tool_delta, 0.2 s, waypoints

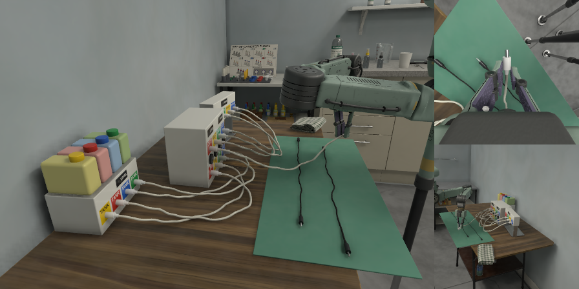R 454 381 1025, 9 99 7, 58 0 -81, 14. Base. Camera 1229, -1 37 93, 100 4 0

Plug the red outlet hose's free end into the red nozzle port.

R473473481501499482486 B500500500
